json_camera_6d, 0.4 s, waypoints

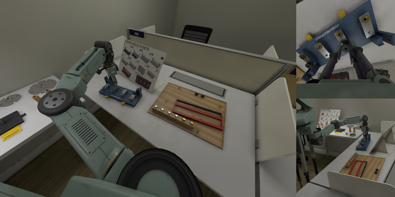R -239 -106 712, -1 67 74, -57 -61 55, 22. Base. Head 12 48. Camera 543, 0 -67 -74
{"arm": {"position": [-0.239, -0.106, 0.712], "rotation": [-0.824, 0.417, -0.383, -0.566, -0.615, 0.550], "gripper": 0.022}, "base": [0.000, 0.000, 0.000], "head": [0.208, 0.838]}

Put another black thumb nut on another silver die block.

{"arm": {"position": [-0.239, -0.100, 0.719], "rotation": [-0.824, 0.418, -0.383, -0.567, -0.614, 0.549], "gripper": 0.013}, "base": [0.000, 0.000, 0.000], "head": [0.207, 0.838]}
